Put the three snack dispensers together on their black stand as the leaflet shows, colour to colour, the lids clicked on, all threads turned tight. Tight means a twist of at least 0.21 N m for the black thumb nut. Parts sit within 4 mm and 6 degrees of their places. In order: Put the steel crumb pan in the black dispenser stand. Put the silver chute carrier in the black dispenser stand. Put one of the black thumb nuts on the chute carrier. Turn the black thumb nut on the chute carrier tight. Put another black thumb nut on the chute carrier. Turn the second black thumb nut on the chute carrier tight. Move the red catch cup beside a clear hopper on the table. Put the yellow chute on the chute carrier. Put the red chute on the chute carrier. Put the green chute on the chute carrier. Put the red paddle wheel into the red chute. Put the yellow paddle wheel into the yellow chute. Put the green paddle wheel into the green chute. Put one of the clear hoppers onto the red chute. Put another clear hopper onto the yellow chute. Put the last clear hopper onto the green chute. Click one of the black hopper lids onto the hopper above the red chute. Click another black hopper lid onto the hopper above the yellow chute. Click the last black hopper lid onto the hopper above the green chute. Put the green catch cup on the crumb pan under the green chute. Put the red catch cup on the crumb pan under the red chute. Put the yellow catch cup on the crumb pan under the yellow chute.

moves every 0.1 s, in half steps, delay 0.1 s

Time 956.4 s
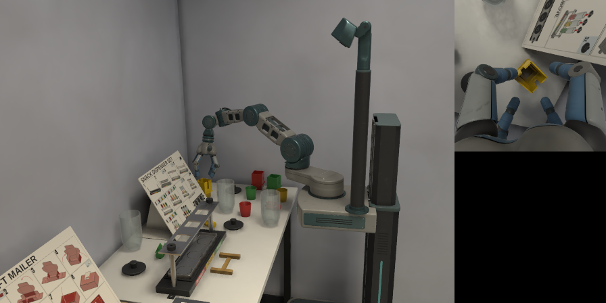C516 R464683784486597480419500558072t500455657i561500657m500545658r455500657e529605760

R500478500
R502494499
R503516501
R501518502
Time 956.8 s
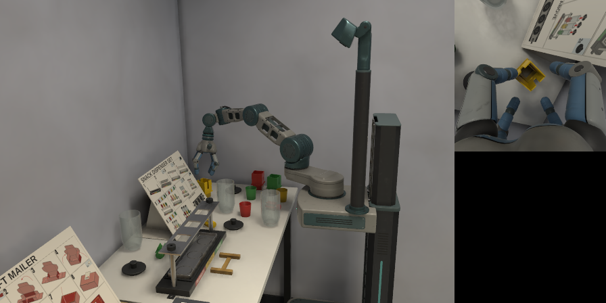C516 R464681784486597480419500558072t500455657i562500657m500545658r455500657e529605760

hold
hold
hold
hold
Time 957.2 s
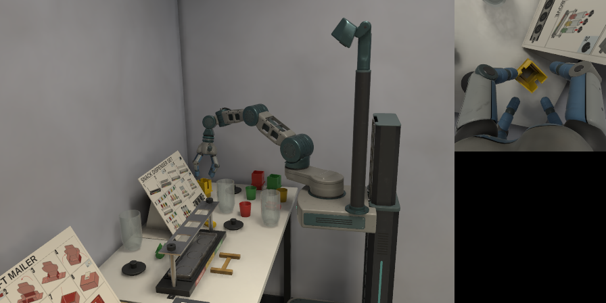C516 R464683784486597480419501558072t500455657i562500657m500545658r455500657e529605760

hold
R501506497
R503512497503500501500
R505514496
R506512498
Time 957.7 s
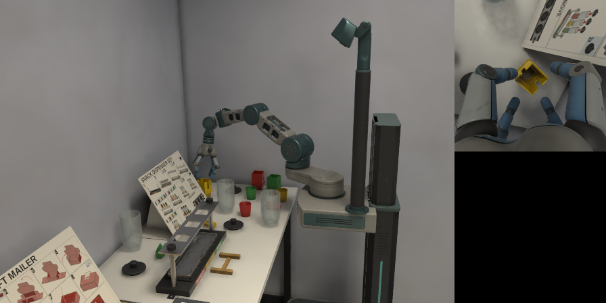C516 R464685783486597481419500558072t500455657i562500657m500545658r455500657e530604759

R502514499
R500514500
R500514500
R500514500
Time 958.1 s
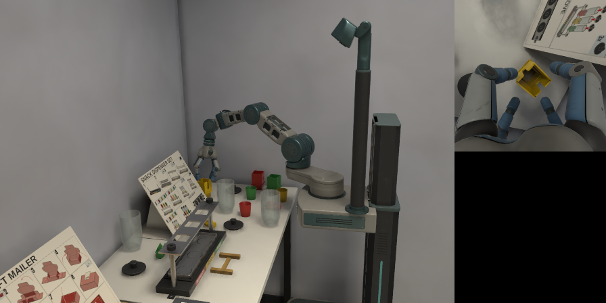C516 R465688783486597481419499558072t500455657i562500657m500545658r455500657e530603759

R500516500
R500514500
R500514500
R500514500
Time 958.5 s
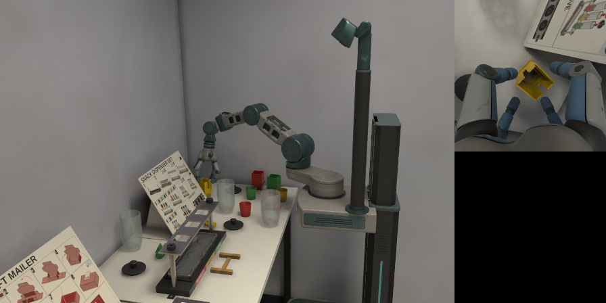C516 R465691783486597481419499558072t500455657i562500657m500545658r455500657e530604759

R500514500
R501514502
hold
R500502500
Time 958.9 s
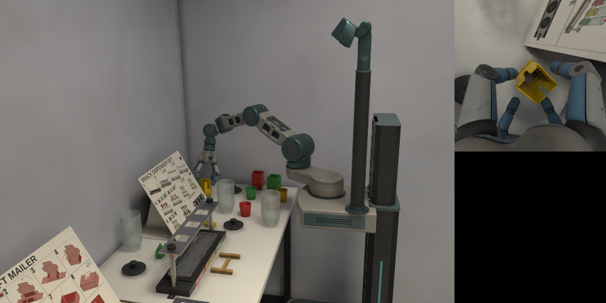C516 R465694783486597481419500558072t500455657i562500657m500545658r455500657e529605759

hold
hold
Rt500507500m500496500
Rt500507501m500497501
Rt500507500m500497501
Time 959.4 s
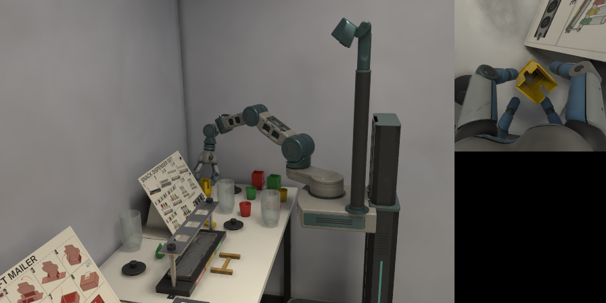C516 R465694783486597481419499558064t500460658i562500657m500543658r455500657e529605759

Rt500507500m500497501
Rt500506500m500497501
Rm500496501
Rt500502500m500496500
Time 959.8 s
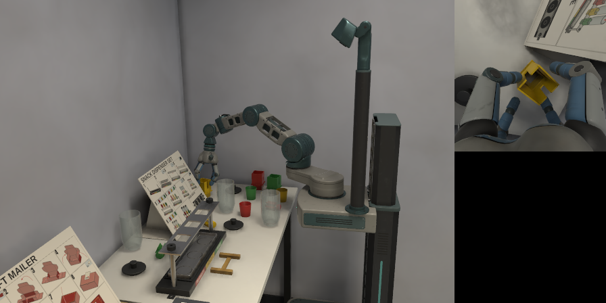C516 R465694783486597481419499558055t500466658i562500657m500540659r455500657e529605759

Rm500495499
Rt500502499m500494499
Rt500503498
Rt500504498
Rt500505498
hold
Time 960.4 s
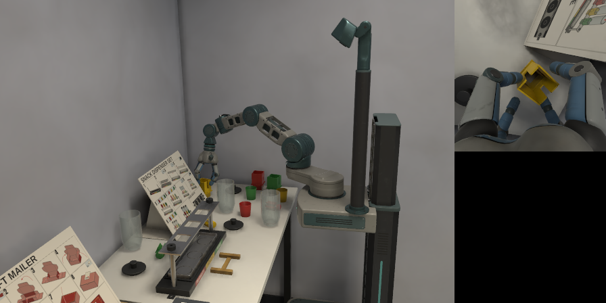C516 R465694783486597481419499558053t500467657i562500657m500538659r455500657e529605759

R503492503t500505499
R507484510
R514486519
R518496524
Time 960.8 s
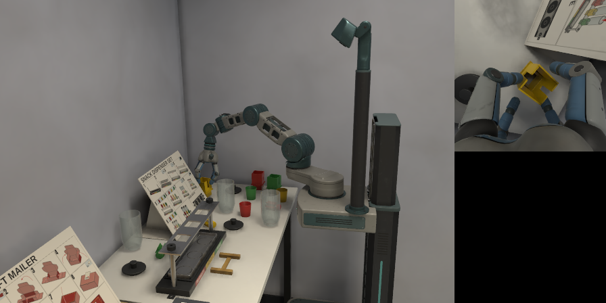C516 R465693784486597481419499558052t500468657i562500657m500539660r455500657e530605760

R519500527
R519500526
R514506519
R511514513e509514516
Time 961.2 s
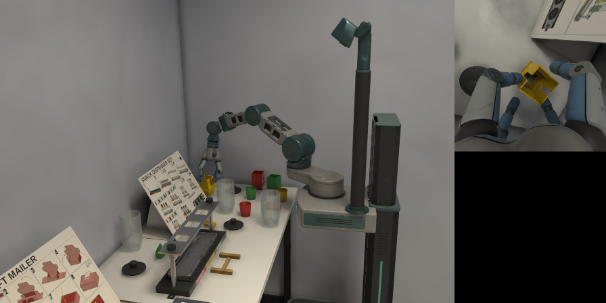C516 R470692790486597481419499558052t500468657i562500657m500539660r455500657e532606763

Re506512511
hold
hold
hold
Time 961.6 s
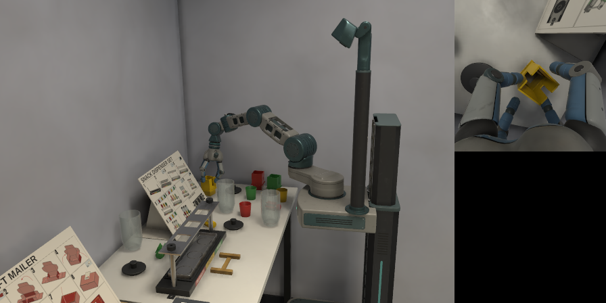C516 R471694792486597481419500558052t500468657i562500657m500539660r455500657e533607764

Rt500493500m500505500
Rt500495499
Rt500496498m500505500
R500500500t500493499m500504499
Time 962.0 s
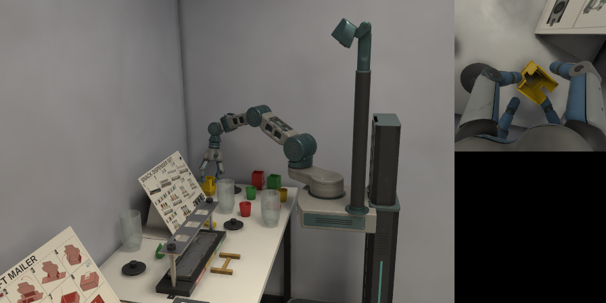C516 R471694791486597481419499558060t500463657i562500657m500543660r455500657e533607764

Rt500491501m500502499
hold
Rm500500499
Rm500500499
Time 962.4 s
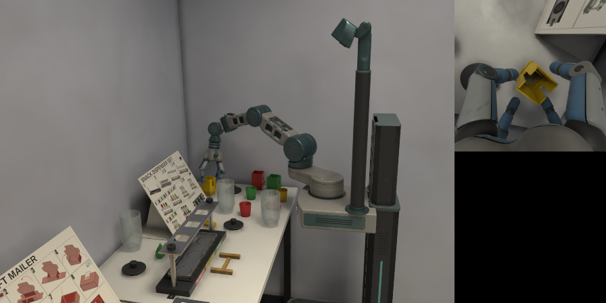C516 R471694791486597481419499558072t500455657i562500657m500545658r455500657e533607764

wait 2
R500494500
R500486500
R500474500
R500464500
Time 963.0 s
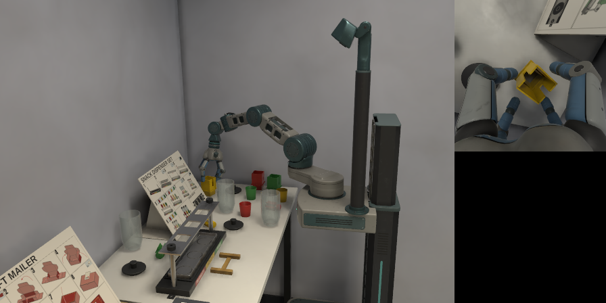C516 R471693791486597481419499558072t500455657i562500657m500545658r455500657e534607764

R500454500
R502456499
R502472499
hold
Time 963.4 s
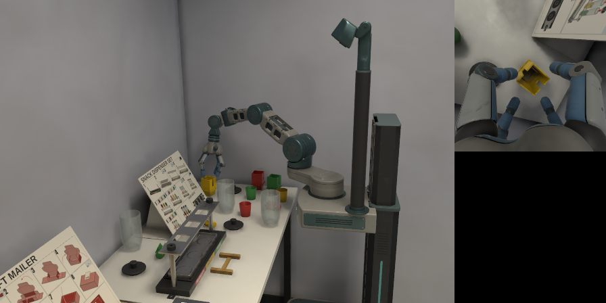C516 R471683791486597481419499558072t500455657i562500657m500545658r455500657e534604763

hold
hold
R498490501i494500500
R497480499i488500500
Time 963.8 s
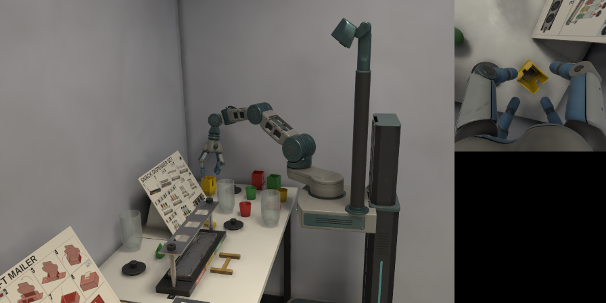C516 R471683791486597481419499558072t500455657i562500657m500545658r455500657e534604763

R499476496503500497500i488500500
R496476493508500493500i488500500
R492482488512500490500t500503500i498500500m500495499r505500500
R490490488515500489500t500500501i496500500m500500499r500500501
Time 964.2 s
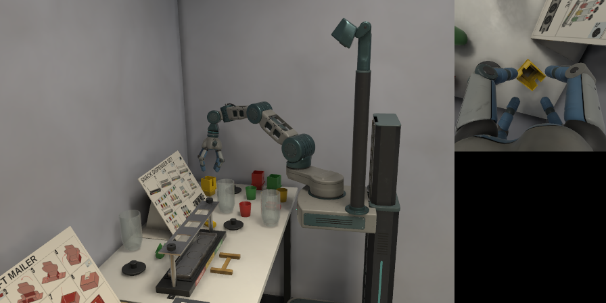C516 R470678791488598484419500558072t500455657i550500657m500545658r455500657e534603761

R492498488517500488500i497500500r499500500
R492504488517500488500t500499500m500502500
R493512490515500489500
R493520492512500492500
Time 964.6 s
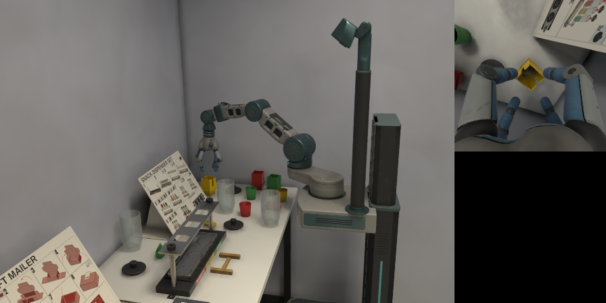C516 R469677789495600495419500558071t500455658i546500657m500545657r455500658e531599754

R496522495507500496500
R499520498503500497500
R500514500
hold
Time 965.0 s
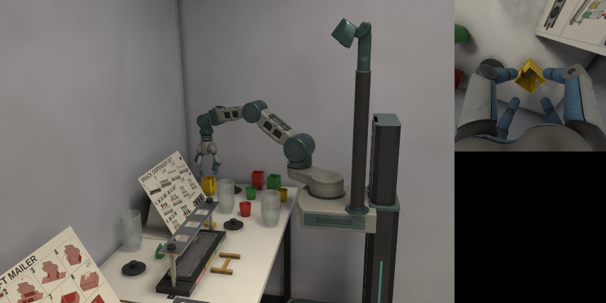C516 R468682788500600500419500558071t500455657i545500657m500545657r455500657e528600751

hold
hold
R500514500500496500500
R499530503500492500500
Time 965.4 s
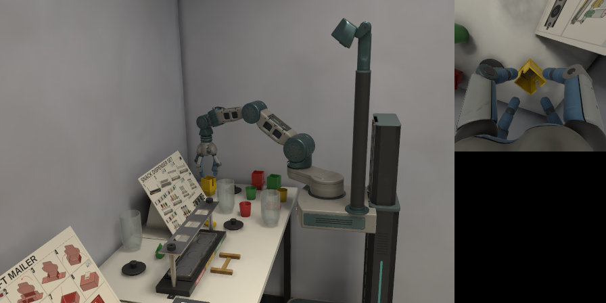C516 R468682788500600500419500558071t500455657i545500657m500545657r455500657e528600751

R499540503
R501540502
R502536499
R500528500
